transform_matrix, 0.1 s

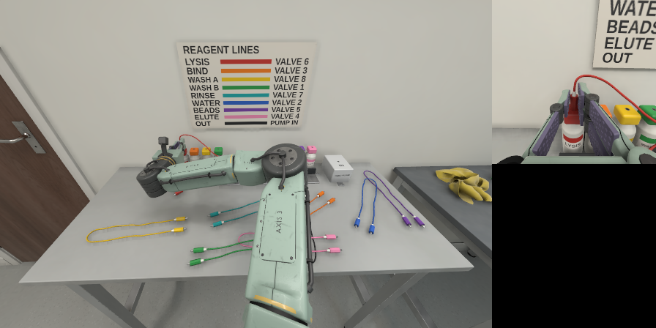R 848 334 1005, 99 13 -9, 13 -99 1, 13. Base. Head 6 36. Camera 244 9 1365, 81 8 -58, 10 -100 0
matrix: 0.084 0.129 0.988 0.848 0.024 -0.992 0.127 0.334 0.996 0.013 -0.086 1.005; gripper: 0.013
base: 0.000 0.000 0.000
head: 0.100 0.621

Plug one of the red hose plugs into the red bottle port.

matrix: 0.080 0.129 0.988 0.848 0.024 -0.992 0.127 0.334 0.996 0.013 -0.083 1.006; gripper: 0.000
head: 0.099 0.623
